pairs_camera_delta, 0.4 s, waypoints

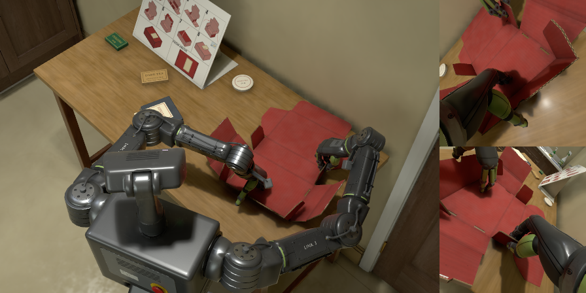R 337 69 1756, -3 64 77, -81 -46 35, 0, tips 15 41 123, 21 53 126, 4 53 125, -12 45 120, -28 50 110. L 97 151 1720, -20 75 63, -66 37 -65, 96, tips 15 12 123, 21 -106 124, 4 -102 124, -12 -107 121, -28 -105 102. Base. Camera 1497, -1 -60 -80

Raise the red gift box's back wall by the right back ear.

R: position x=-10 y=+6 z=-17 rotation rx=+8.8 ry=+5.2 rz=-3.5 thumb thumb_x=+6 thumb_y=+39 thumb_z=-25 index index_x=-3 index_y=-27 index_z=-15 middle middle_x=+1 middle_y=-11 middle_z=-6 ring ring_x=+1 ring_y=-2 ring_z=-1 little little_x=+0 little_y=+0 little_z=+0 | L: position x=-2 y=+10 z=+10 rotation rx=-2.7 ry=-1.1 rz=+2.1 thumb thumb_x=+1 thumb_y=-1 thumb_z=+0 index index_x=+0 index_y=-1 index_z=+0 middle middle_x=+3 middle_y=-29 middle_z=-7 ring ring_x=+0 ring_y=+0 ring_z=+0 little little_x=+0 little_y=+0 little_z=+0 | base forward=+0 left=+0 turn_left=+0.0
